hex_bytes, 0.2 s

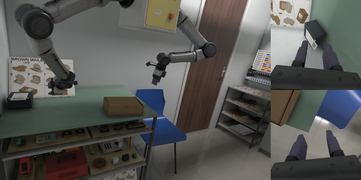R 186 285 1122, -8 97 25, 44 -19 88, 47. L -447 357 905, -68 56 46, 30 80 -52, 37. Base. Camera 1332, 4 31 95, 99 -13 0

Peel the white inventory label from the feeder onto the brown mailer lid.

8008008008008008007F06447CF96792A7747899A4800800800
